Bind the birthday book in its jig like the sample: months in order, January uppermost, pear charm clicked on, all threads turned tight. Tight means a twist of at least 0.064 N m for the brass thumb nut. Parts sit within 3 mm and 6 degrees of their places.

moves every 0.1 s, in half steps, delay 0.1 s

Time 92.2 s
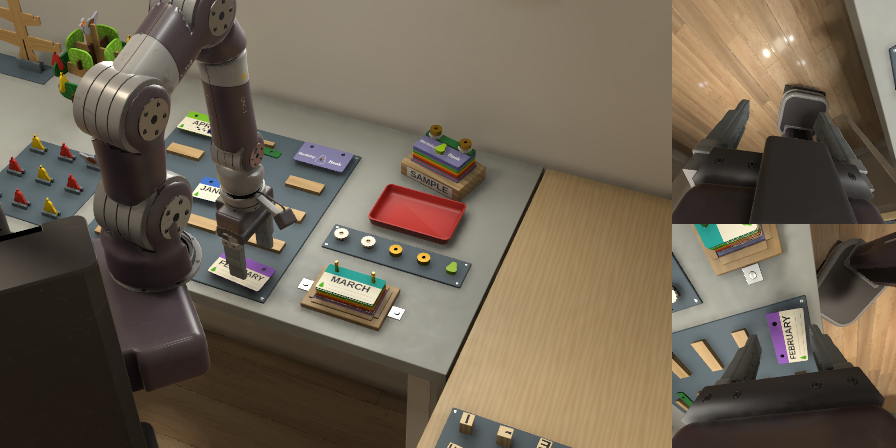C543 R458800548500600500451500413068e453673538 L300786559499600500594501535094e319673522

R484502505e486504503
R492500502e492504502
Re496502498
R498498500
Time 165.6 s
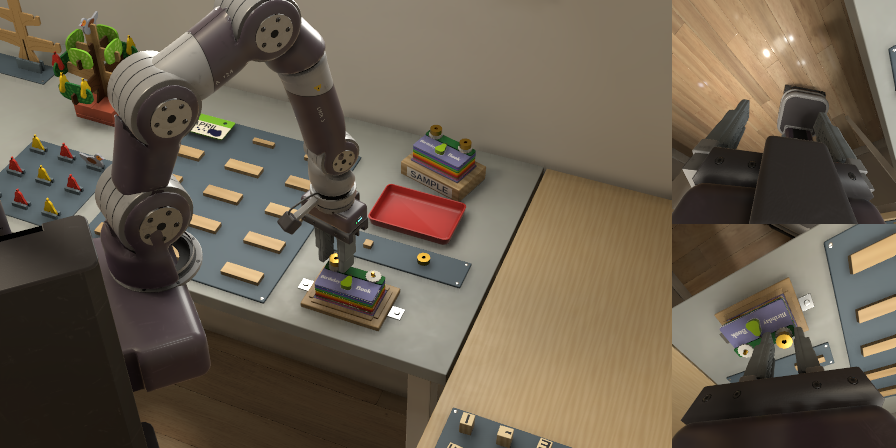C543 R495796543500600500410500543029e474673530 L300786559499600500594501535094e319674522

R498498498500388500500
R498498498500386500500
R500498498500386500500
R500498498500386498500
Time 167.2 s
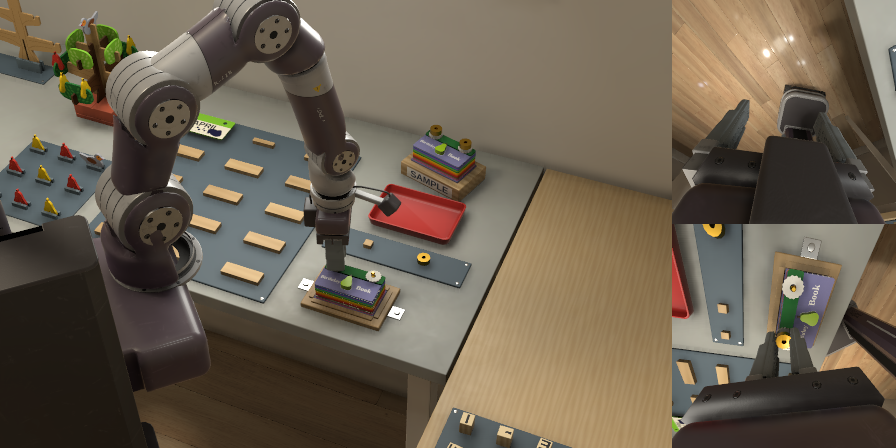C543 R495796543500600500481500402019e474673530 L300786559499600500594501535094e319674522

R498500498500612500500
R498500498500614500500
R498500498502616500500
R498500498502616500500
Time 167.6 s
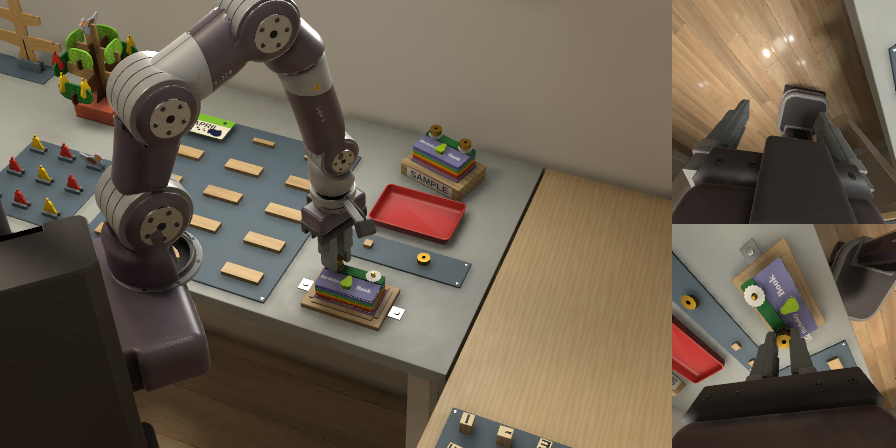C543 R495796543500600500416500446019e474673530 L300786559499600500594501535094e319674522

R500500498500616500500
R500500498500614502500
R500500498502614500500
R500500498502616500500
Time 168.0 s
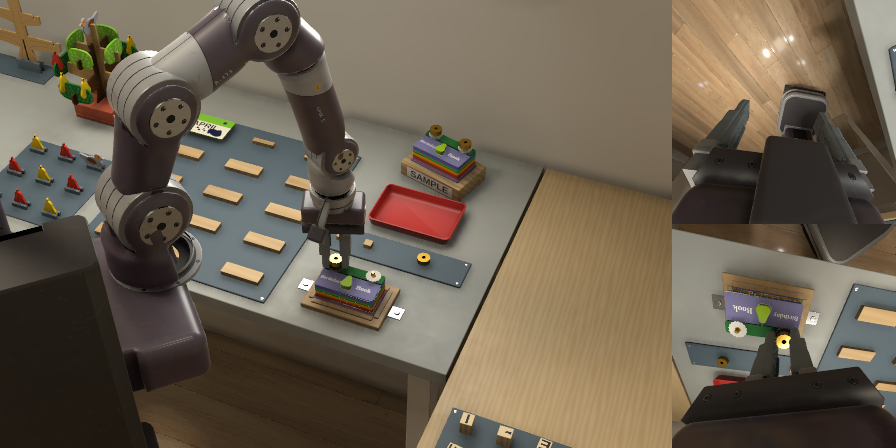C543 R495796543501600500407501537019e474673530 L300786559499600500594501535094e319674522

R500500498502616500500
R500500498502614500500
R500500498502616500500
R500500498502616502500
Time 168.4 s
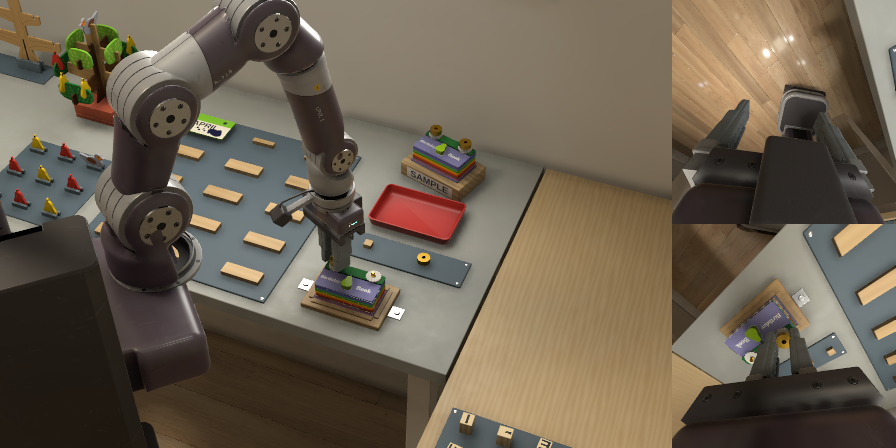C543 R495796543501600500455501589019e474673530 L300786559499600500594501535094e319674522

R500500498502614502500
R500500498500614500500e494504498 Le500500502
R500500498500614500500
R500500498502616500500
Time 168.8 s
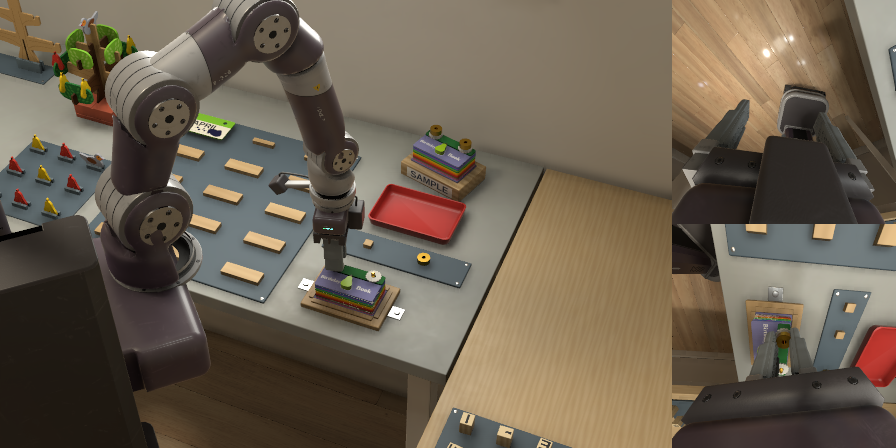C543 R495796543500600499535501594019e473674530 L300786559500600500594501535094e319673522

R500500498502616500500
R500500498500616500500
R500500498500616500500
R500498498502614500500
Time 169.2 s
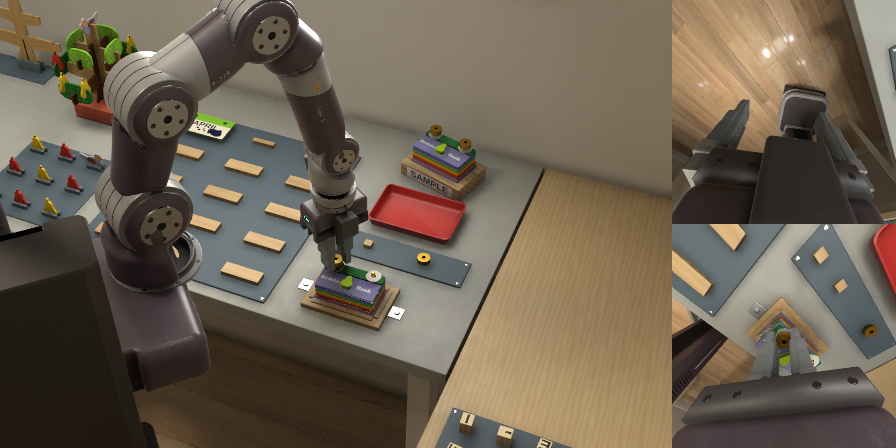C543 R495796543500600499596501526019e474674530 L300786559499600500594501535094e319673522

R498498498502614500500
R498500498500614500500
R498500498500614500500
R498500498502608500500
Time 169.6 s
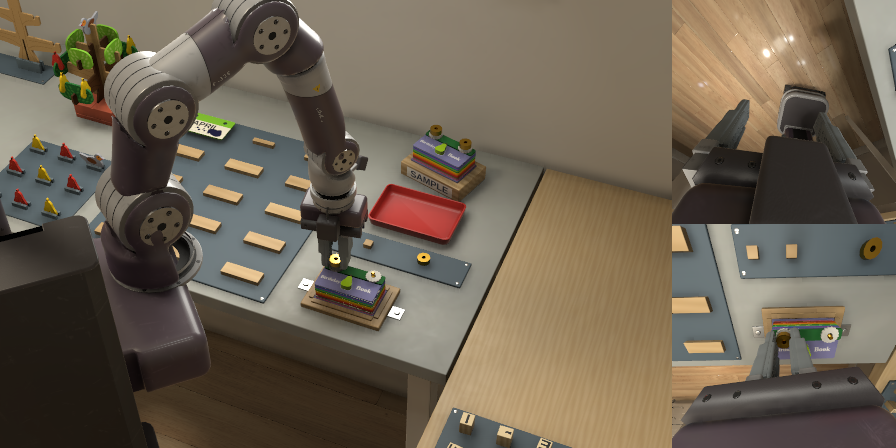C543 R495796543500600500585500447019e474674530 L300786559499600500594501535094e319673522

R498500498502570500500
hold
hold
hold
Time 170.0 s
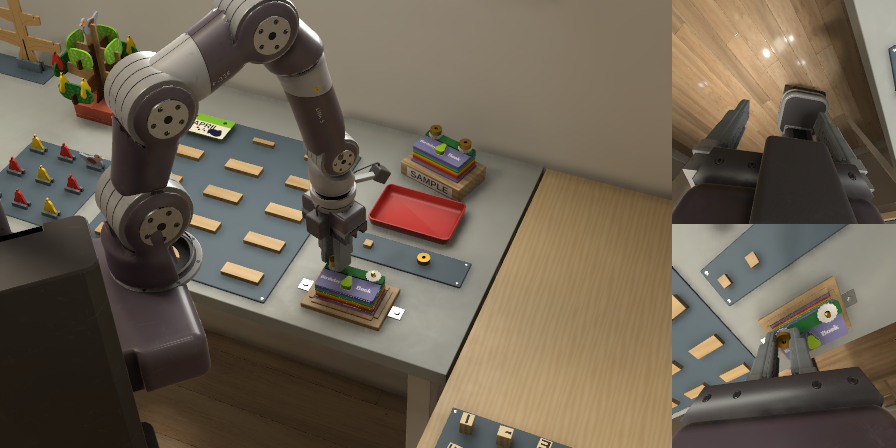C543 R495796543500600500572500431019e474673530 L300786559499600500594501535094e319673522

R498498498500494500510
R498498498500482500500
R500498498500446500500
R500498498500408500500
R500498498500388500500
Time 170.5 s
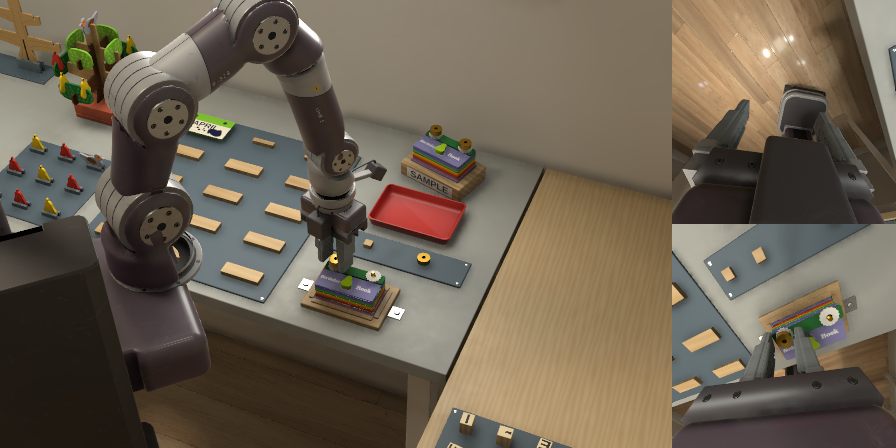C543 R495796543500600500588500452029e474674530 L300786559499600500594501535094e319673522

R500500498500386500500
R500500498500388500500
R500498498500388500500
R500498498500386500500
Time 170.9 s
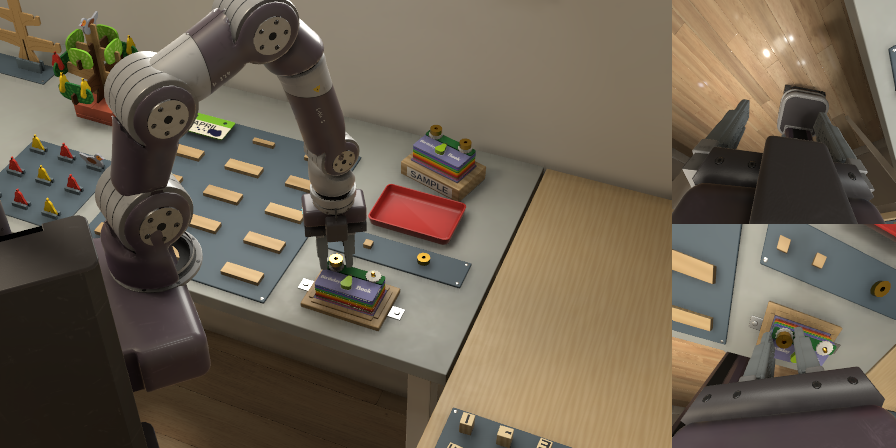C543 R495796543500600500591501541029e474674530 L300786559499600500594501535094e319673522

R500498498500386498500
R500498498500388498500
R498498498500386500500
R498498498500386500500
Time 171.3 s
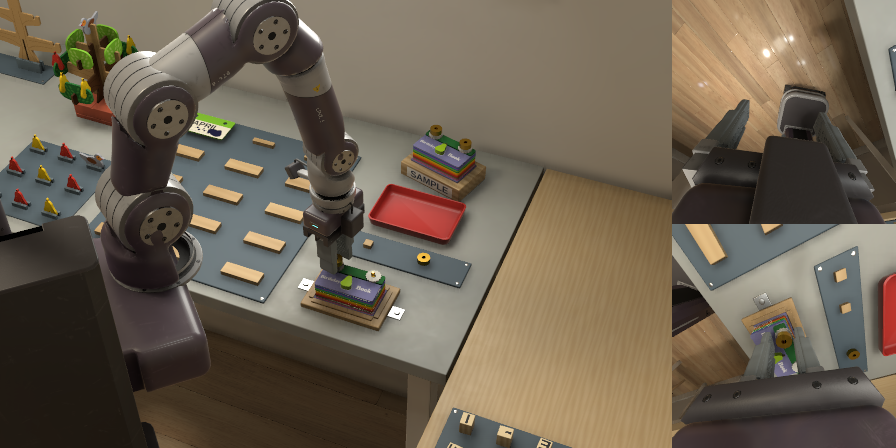C543 R495796543501600500541500591029e474674530 L300786559499600500594501535094e319673522

R500498498500386500500
R500498498498386500500
R500498498498386500500
R498498498500386500500
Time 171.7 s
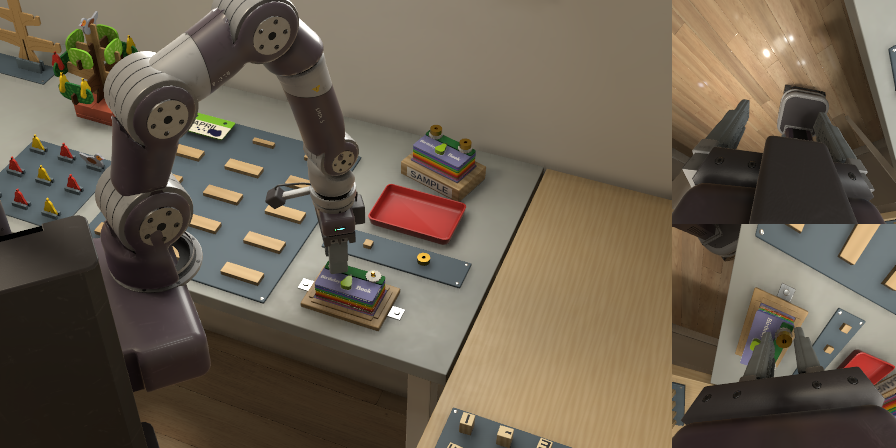C543 R495796543500600500461500592029e474673530 L300786559499600500594501535094e319673522

R498500498500386500500
R500500498500386498500
R500498498500386498500
R498498498500386500500
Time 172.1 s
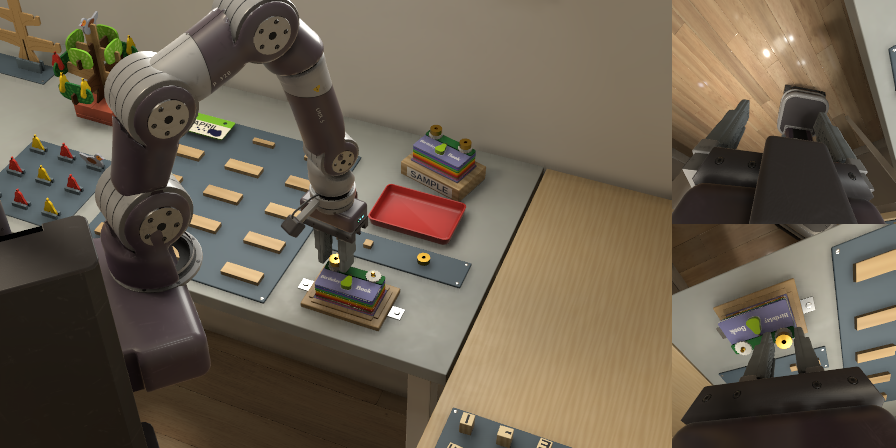C543 R495796543500600500403500524029e474673530 L300786559499600500594501535094e319673522

R498498498498386500500
R500498498500386500500
R500498498500388500500
R500498498500386498500
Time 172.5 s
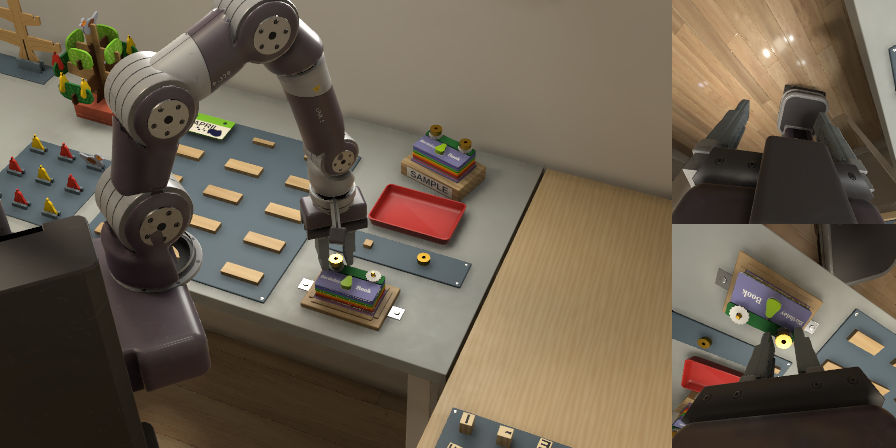C543 R495796543500600500416500446029e474673530 L300786559499600500594501535094e319673522

R498498498500384498500
R498498498500386500500
R500498498500392500500
R500498498500422500500
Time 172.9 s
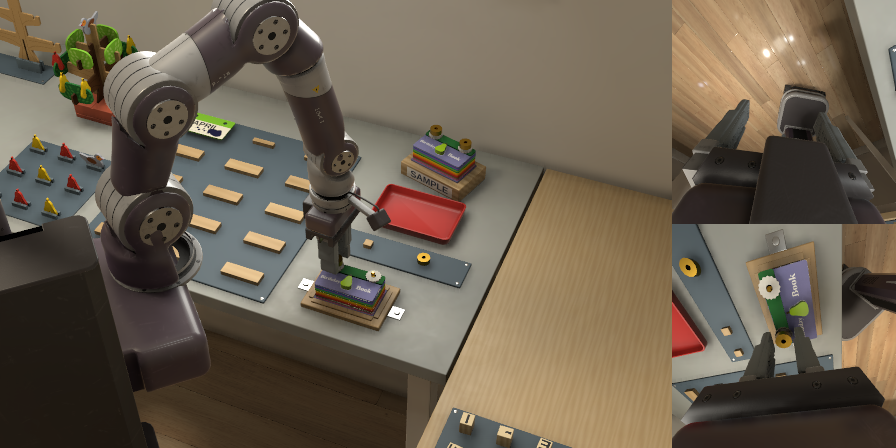C543 R495796543499600500473500404029e474674530 L300786559499600500594501535094e319673522

R500498498500458498486
R500498498500484498500
R500500498500498500500
R500500498500510500500
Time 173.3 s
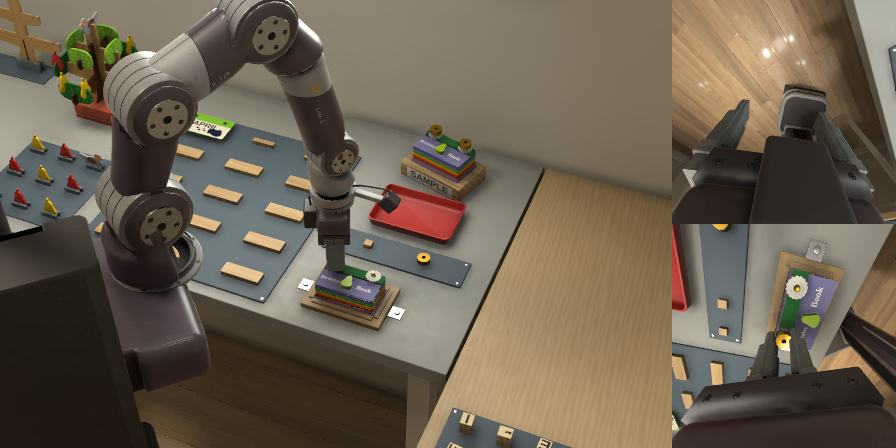C543 R495796543500600500502500400020e474674530 L300786559499600500594501535094e319673522

R500500498500524500494
R500500498502558500500
R500500498502594500500
R500500498500612500500
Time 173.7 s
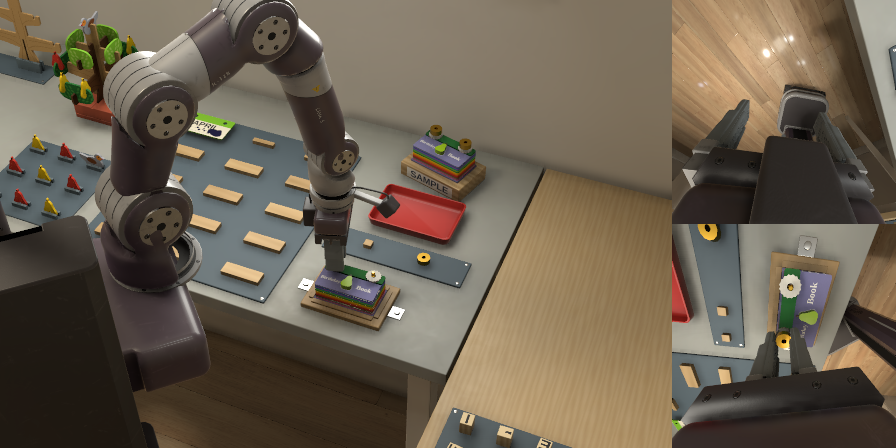C543 R495796543500600500472500404019e474674529 L300786559499600500594501535094e319673522

R498500498500614500500
R498500498502616500500
R498500498502616502500
R500500498502616502500
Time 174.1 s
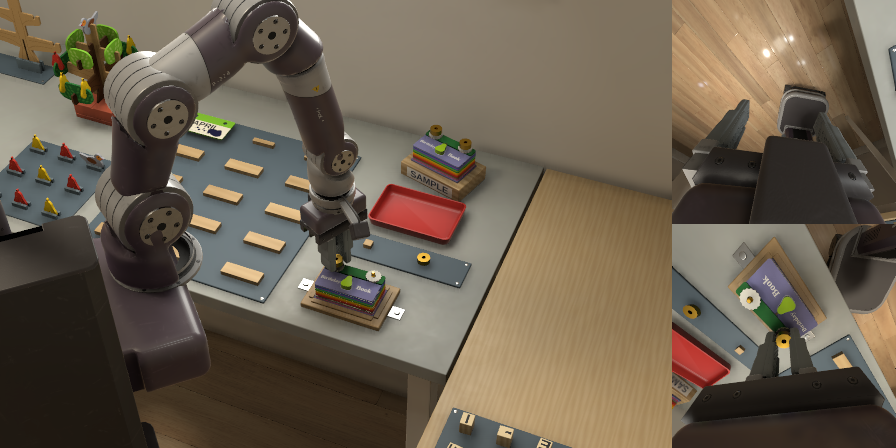C543 R495796543500600500410501456019e474673530 L300786559499600500594501535094e319673522

R500500498500616500500
R498500498500614500500
R498500498502614500500
R498500498502616502500
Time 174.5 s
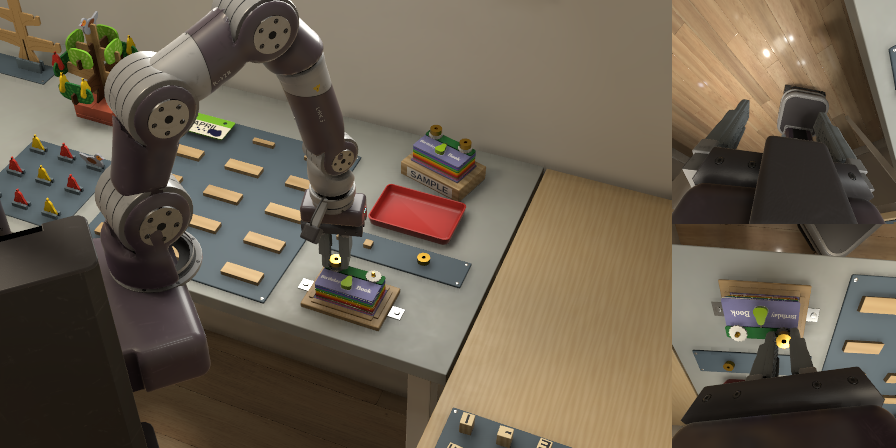C543 R495796543501600500407501536019e474673530 L300786559499600500594501535094e319673522

R498500498502616502500
R498500498500614500500
R498500498500614500500
R498500498502616502500
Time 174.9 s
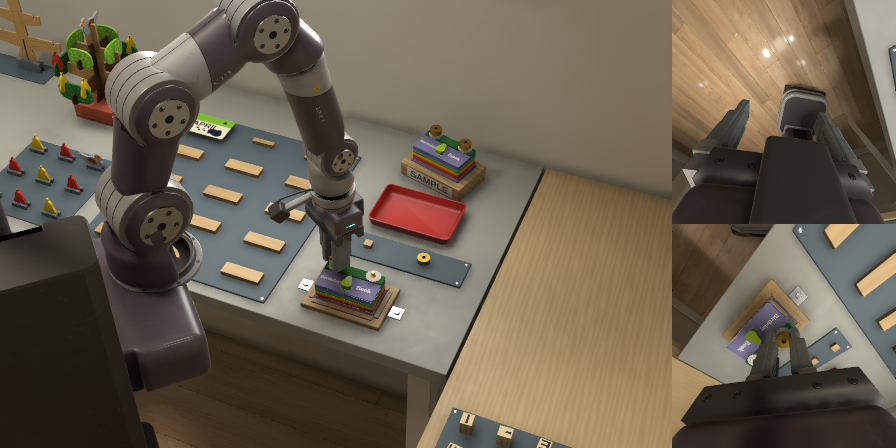C543 R495796543501600499464501593019e474673530 L300786559499600500594501535094e319673522

R498498498502616500500
R498500498502616500500
R500500498502614500500
R500500498502616500500
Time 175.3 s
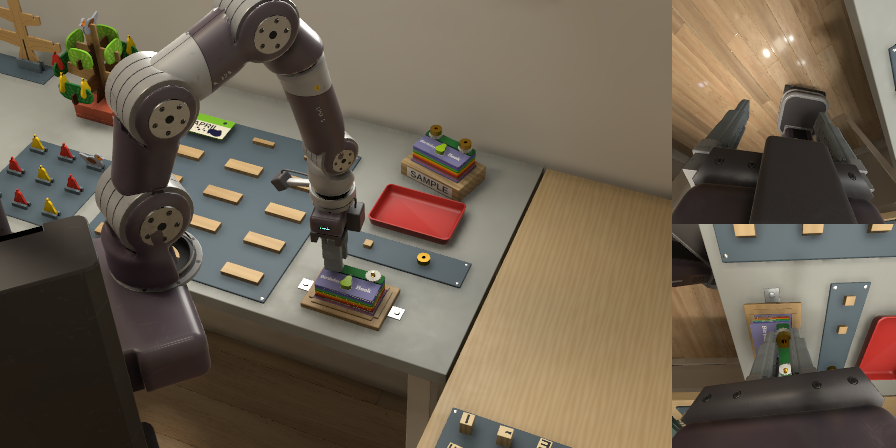C543 R495796543500600500545500589019e474674530 L300786559499600500594501535094e319673522

R500500498500616500500
R500500498502614500500
R500498498502614500500
R500498498502616500500
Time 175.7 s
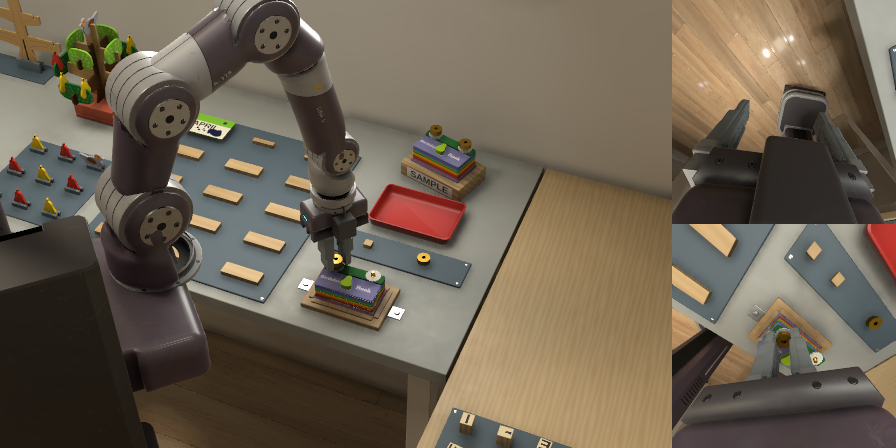C543 R495796543500600500596500527019e474674530 L300786559499600500594501535094e319673522

R500500498500616500500
R498500498500616500500
R498500498502608500500
R498498498502568500500
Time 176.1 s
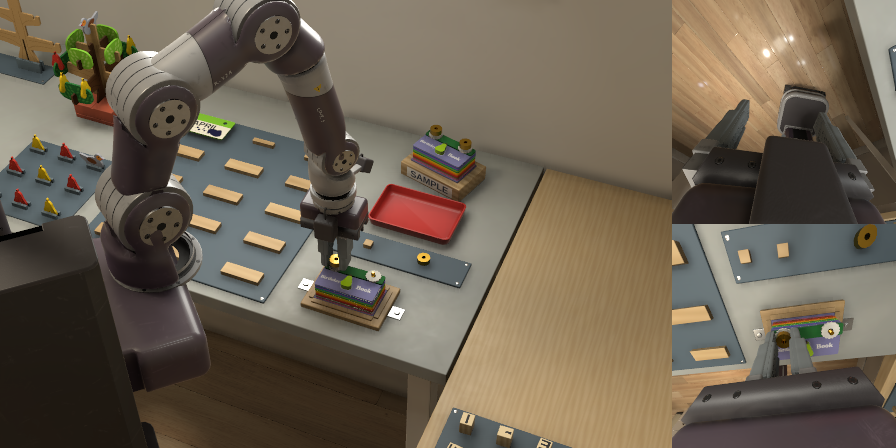C543 R495796543500600500585500447019e474674530 L300786559499600500594501535094e319673522

R500498498500526500500
hold
hold
hold
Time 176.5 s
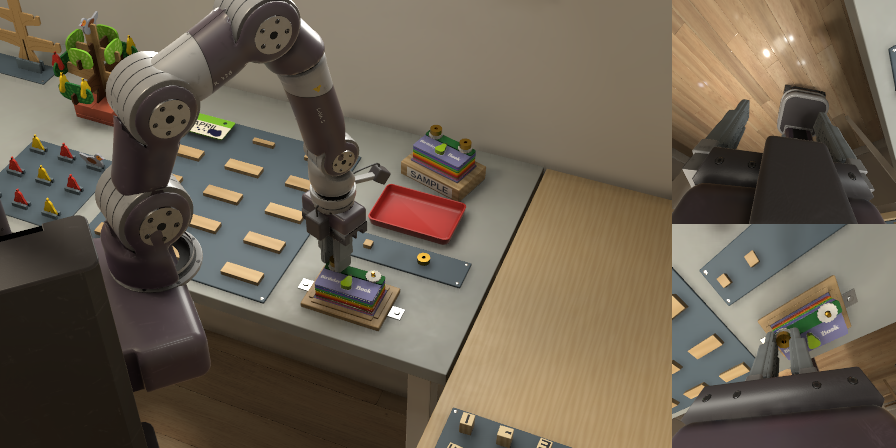C543 R495796543500600500572500431019e474674530 L300786559499600500594501535094e319673522

R500498498500494500510
R500498498500482500500
R498498498500446500500
R498500498500410500500
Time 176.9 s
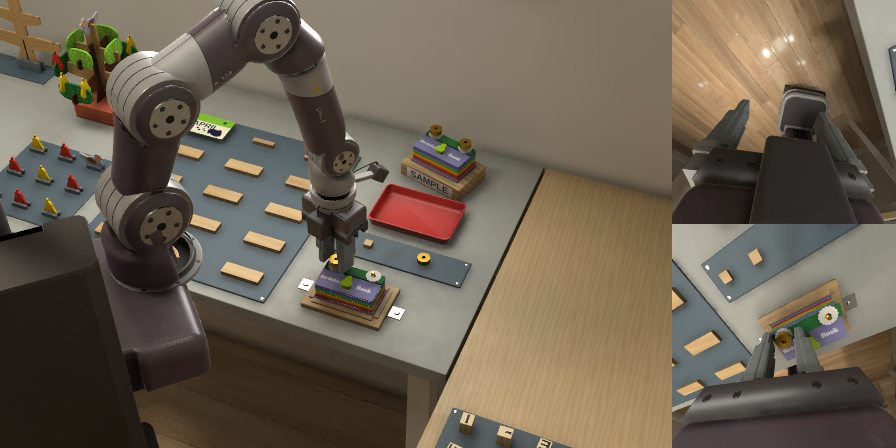C543 R495796543500600500583500445029e474673530 L300786559499600500594501535094e319673522

R500500498500390500500
R500498498500386500500
R500498498500388500500
R498498498500386500500
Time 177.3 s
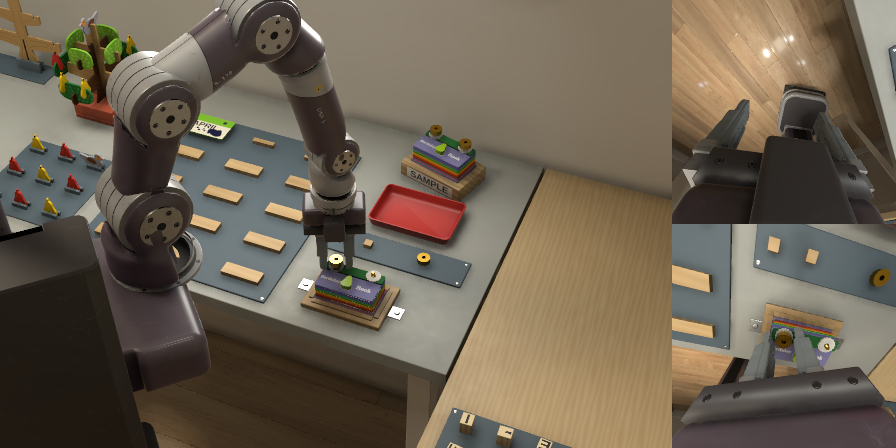C543 R495797543500600500595500532029e474674530 L300786559499600500594501535094e319673522

R498498498500386500500
R500498498500386500500
R500498498500386500500
R500498498500388500500
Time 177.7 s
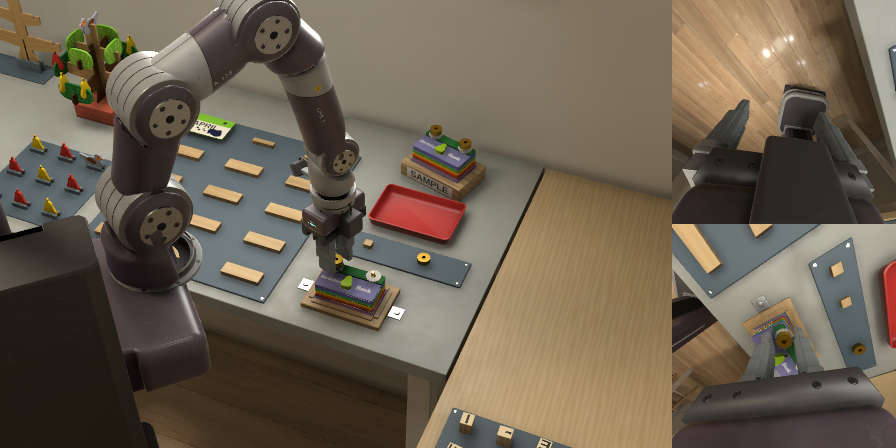C543 R495796543500600500541500591029e474674530 L300786559499600500594501535094e319673522

R500498498500386498500
R500500498500386498500
R498500498500386500500
R498498498498388500500
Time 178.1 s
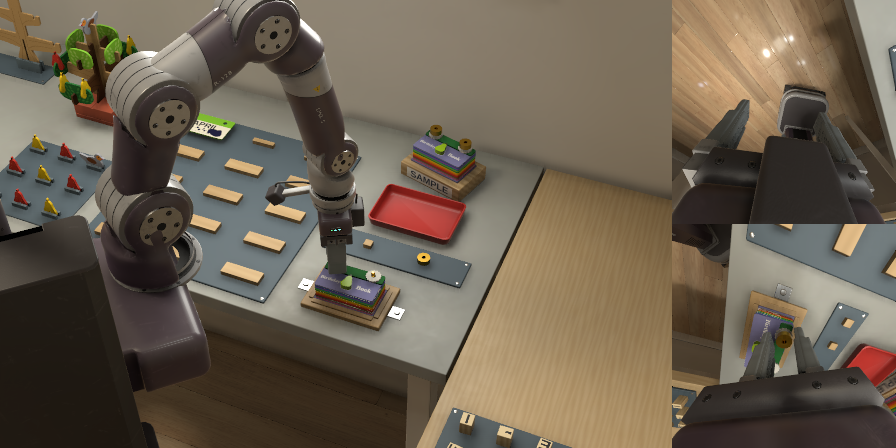C543 R495797543500600500471500596029e474674530 L300786559499600500594501535094e319673522

R500498498500386500500
R500498498500384500500
R500498498500386500500
R500498498500386498500
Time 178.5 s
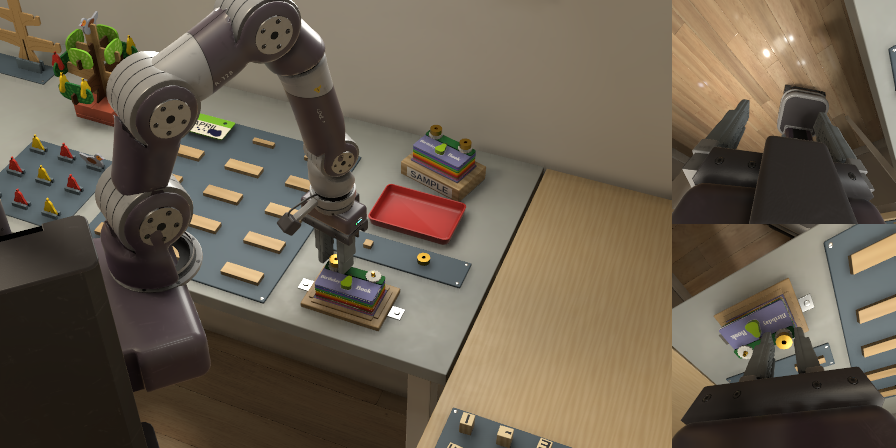C543 R495797543500600500406500534029e474674530 L300786559499600500594501535094e319673522

R500498498500386498500
R498498498500386498500
R500498498500388500500
R500498498498386500500
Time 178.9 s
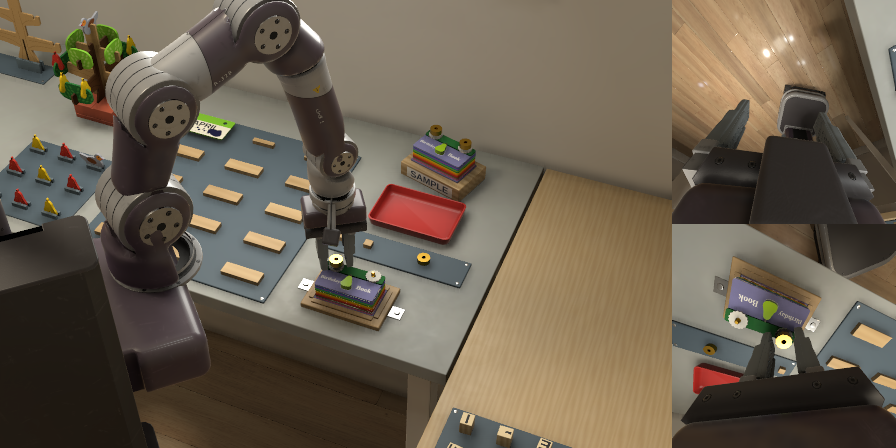C543 R495796543500600501407500463029e474673530 L300786559499600500594501535094e319673522

R500498498498386500500
R498500498500388500500
R498500498500386500500
R498498498500392498500
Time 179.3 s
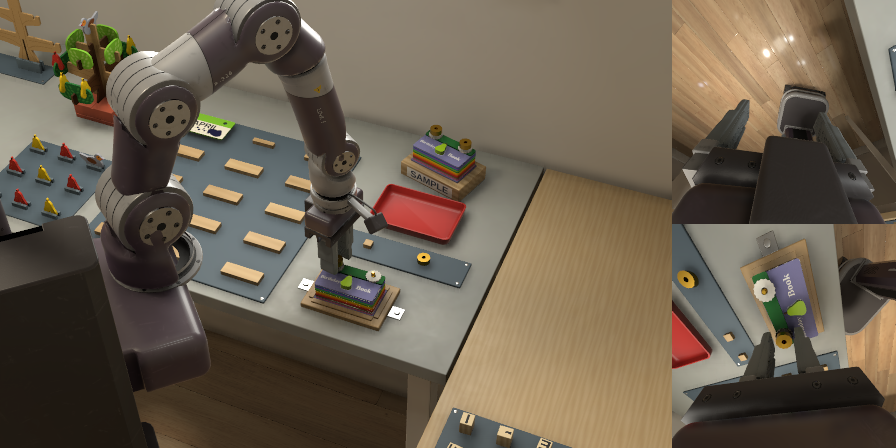C543 R495797543500600500474500404029e474674530 L300786559499600500594501535094e319673522

R498498498500422498500
R498498498500458500486
R500498498
hold
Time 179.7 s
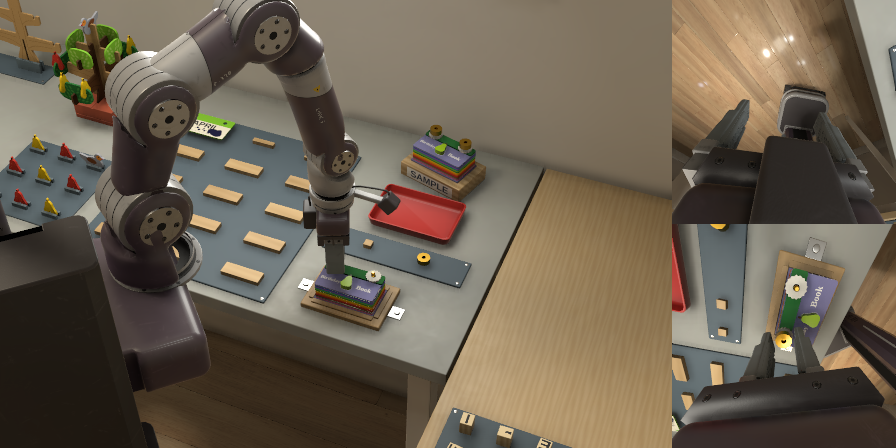C543 R495797543500600500501500400020e474674530 L300786559499600500594501535094e319673522

R500498498502510500500
R500498498502524500500
R500498498500556500494
R500500498500586500500
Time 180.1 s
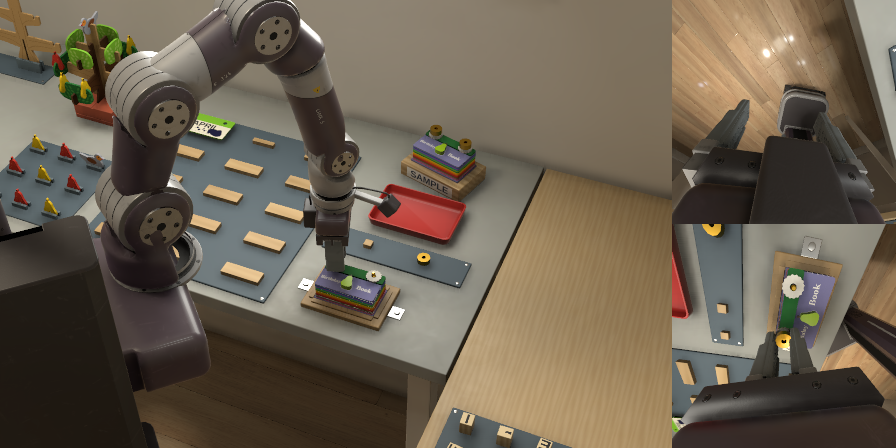C543 R495797543500600500482500402019e474674530 L300786559499600500594501535094e319673522

R500498498500604500500
R500498498500606500500
R500498498502606500500
R498498498502606500500
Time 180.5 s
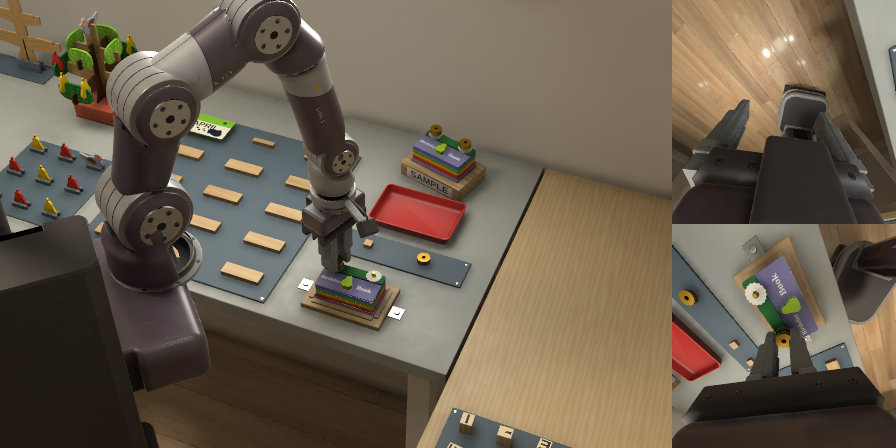C543 R495797543500600500419500441019e474673530 L300786559499600500594501535094e319673522

R498498498500608500500
R500500498500606502500
R500500498500606502500
R498498496500606500500
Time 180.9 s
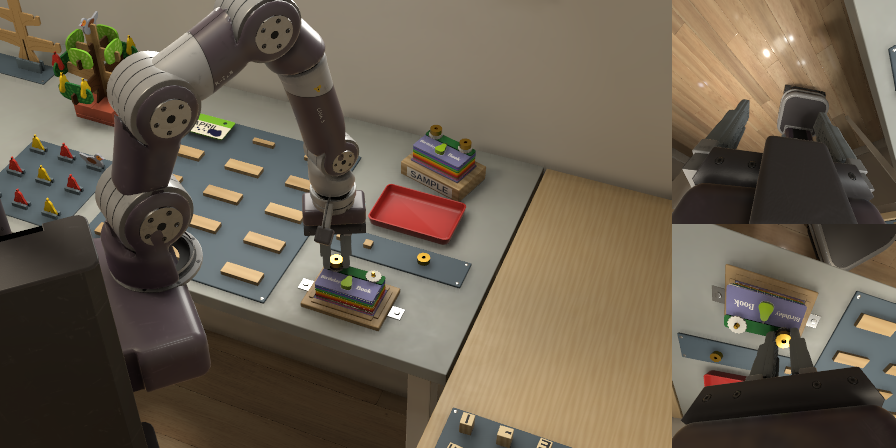C543 R495797543500600500401500515019e474674530 L300786559499600500594501535094e319673522

R498498496502606500500
R498498496502606500500
R498500498500594500500
R498500498500578500500
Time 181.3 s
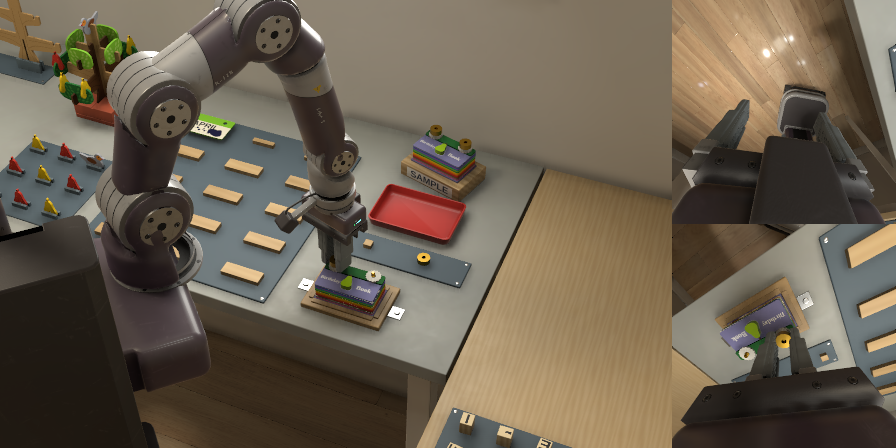C543 R495797543501600500442501581019e474673530 L300786559499600500594501535094e319673522

R498498498500564502500
R498498496502554500500
R498498496500540500500
R498498498500528500500
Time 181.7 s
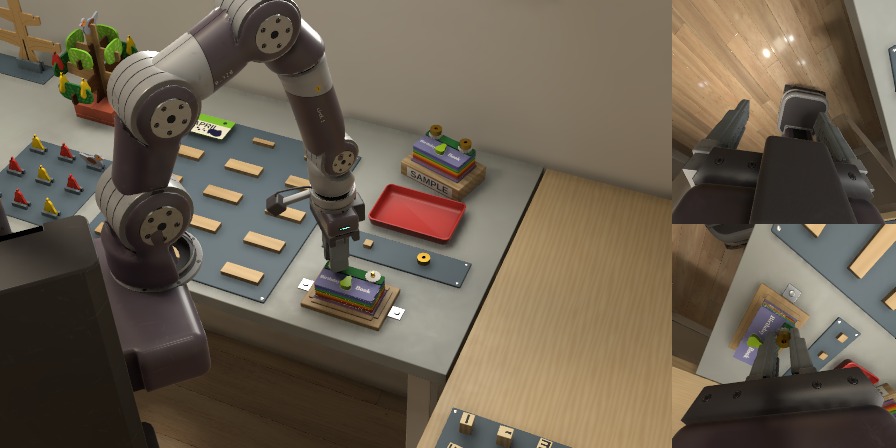C543 R495797543501600500471500596019e474673530 L300786559499600500594501535094e319673522

R498500498500516500500
hold
hold
R500498498500500500516
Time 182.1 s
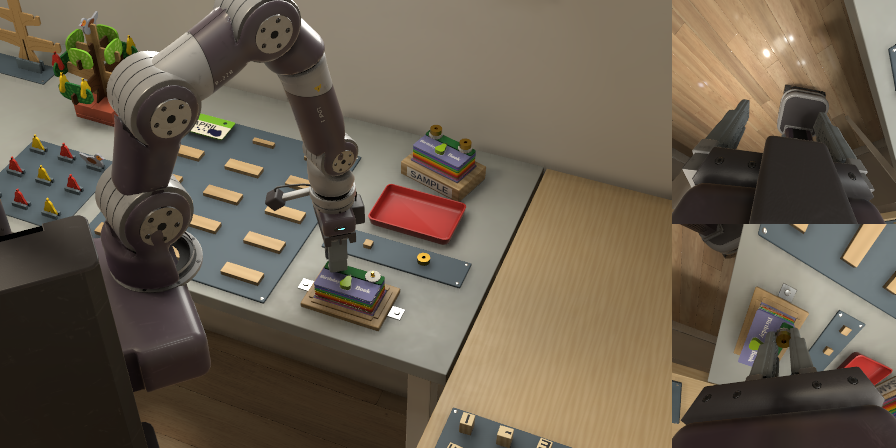C543 R495797543500600500477500597019e474673530 L300786559499600500594501535094e319673522

hold
hold
hold
R500498498500498500500
R498492498500488500500
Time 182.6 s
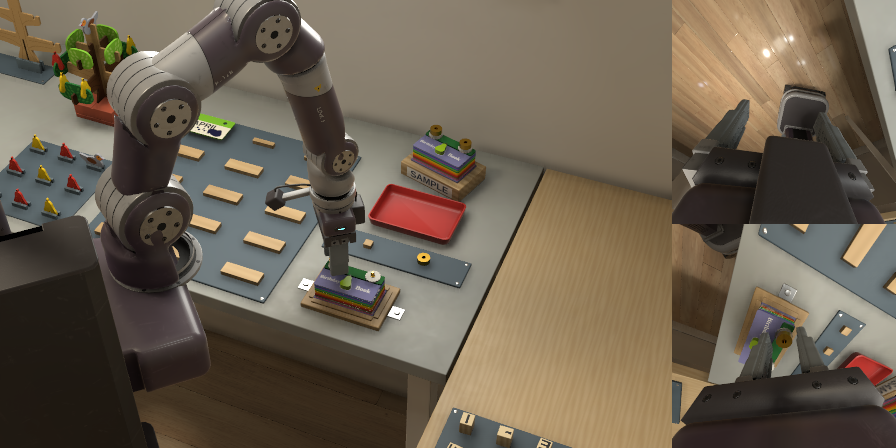C543 R495797543500600499477501597035e474674530 L300786559499600500594501535094e319673522

R502486498500472500500
R514478503500446500500
R526476507500422500500
R536482509500404500500
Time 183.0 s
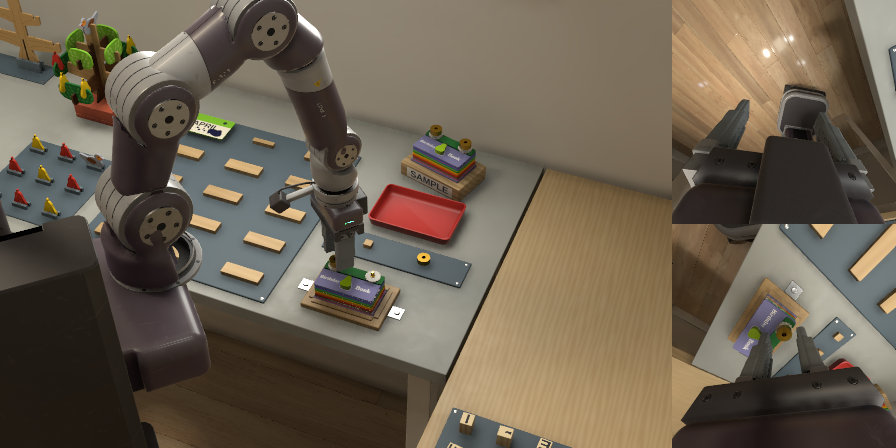C543 R498793544500600500444500583035e474671529 L300786559499600500594501535094e319673522

R540490512500394500500
R545496514500390500500
R551500516500388500500
R553506516500390498500
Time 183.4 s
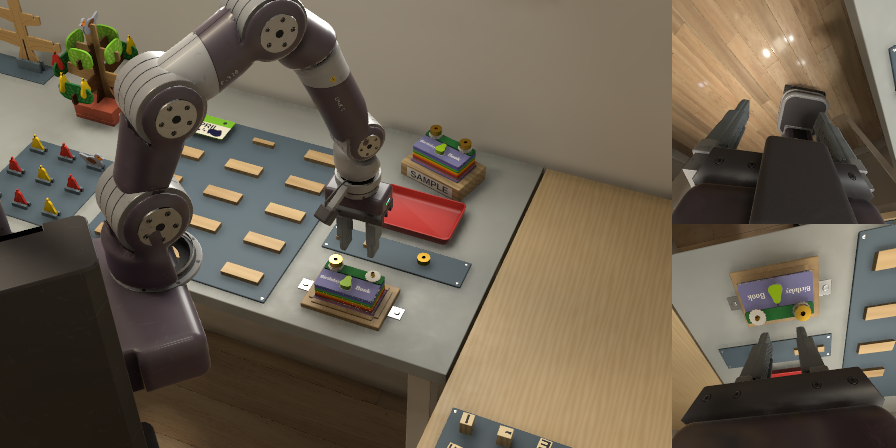C543 R509792548499600500400499509035e478674530 L300786559500600500594501535094e319673522

R551508516500390498500
R551512514500390498500
R551514514500388498500
R549518514500388498500
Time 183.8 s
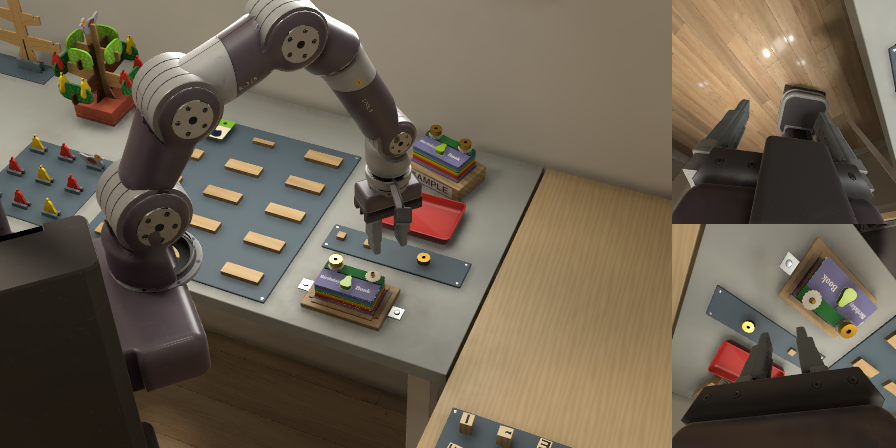C543 R518795551499600500418499443035e484680532 L300786559500600500594501535094e319673522

R549518514500390498500
R545518514500398498500
R540516512500408498500
R528512507502432498500
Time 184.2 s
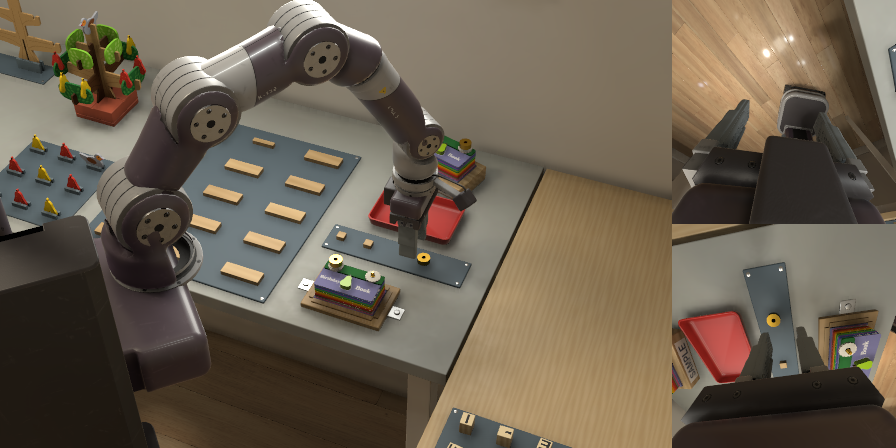C543 R528799554499600499478499402035e490687534 L300786559499600500594501535094e319673522

R516506505502458498500
R510502502500480498500
R506500500
hold
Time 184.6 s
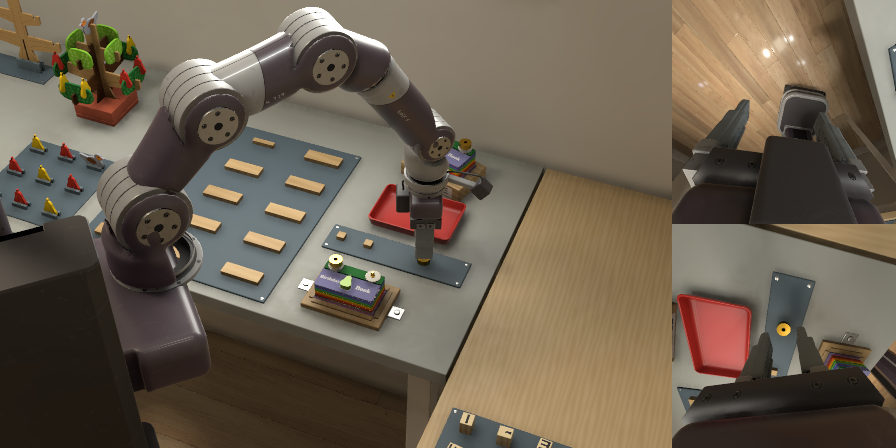C543 R531800555500600500498500400035e492689535 L300786559499600500594501535094e319673522

hold
hold
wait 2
R498512498
R498526498
